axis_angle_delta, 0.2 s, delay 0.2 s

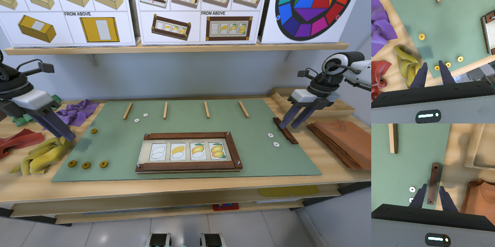R 525 -452 50, 0 0 -100, 2 -100 0, 43. L 415 411 117, 0 0 -100, -27 -96 0, 38. Base. Head 0 46. Camera 151 0 444, 70 0 -72, 0 -100 0

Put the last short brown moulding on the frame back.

right position: 0.2 0.1 -2.5
left position: 0.0 0.0 0.0
base: 0.0 0.0 0.0
